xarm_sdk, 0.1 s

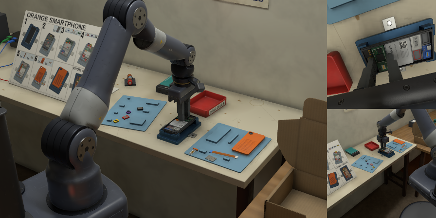R 572 94 47, 1 0 -100, -98 -20 -1, 22. Camera -561 -1029 963, 59 64 -49, 72 -69 -4
arm.set_servo_cartesian([572.1, 94.4, 47.4, -179.6, -0.2, -78.7])
arm.set_gripper_position(171)

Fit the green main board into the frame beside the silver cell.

arm.set_servo_cartesian([572.0, 94.8, 47.4, -179.6, -0.2, -78.7])
arm.set_gripper_position(156)
